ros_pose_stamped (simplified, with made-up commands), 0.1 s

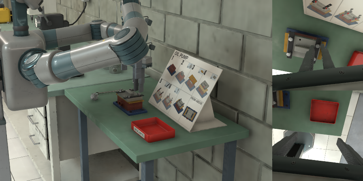R 428 -282 280, 0 0 -100, 0 -100 0, 128. L 578 -35 111, 0 0 -100, 41 -91 0, 21. Camera -258 -1834 756, 40 86 -31, 91 -42 0
right_pose: {position: {x: 0.4281, y: -0.2824, z: 0.2804}, orientation: {x: -1.000, y: 0.000, z: 0.001, w: 0.001}}
right_gripper: {position: 0.1280}
left_pose: {position: {x: 0.5779, y: -0.0349, z: 0.1114}, orientation: {x: -0.978, y: -0.207, z: 0.001, w: 0.001}}
left_gripper: {position: 0.0210}

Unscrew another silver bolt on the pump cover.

right_pose: {position: {x: 0.4282, y: -0.2824, z: 0.2804}, orientation: {x: -1.000, y: 0.000, z: 0.001, w: 0.000}}
left_pose: {position: {x: 0.5726, y: -0.0351, z: 0.1148}, orientation: {x: -0.999, y: 0.049, z: 0.001, w: 0.002}}
